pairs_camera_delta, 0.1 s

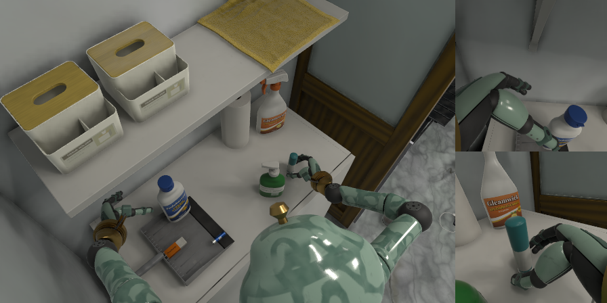R 213 52 1144, -68 9 72, 44 -74 51, 48, tips 13 8 104, 18 69 105, 4 69 105. L -226 123 839, 50 -17 85, 85 29 -44, 81, tips 13 10 103, 18 -89 104, 3 -90 105. Camera 1014, -2 -56 -83

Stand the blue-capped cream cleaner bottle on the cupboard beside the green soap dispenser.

R: position x=+6 y=-1 z=-7 grip=-1 thumb thumb_x=+0 thumb_y=+0 thumb_z=+0 middle middle_x=+0 middle_y=+0 middle_z=+0 | L: position x=+0 y=+0 z=+0
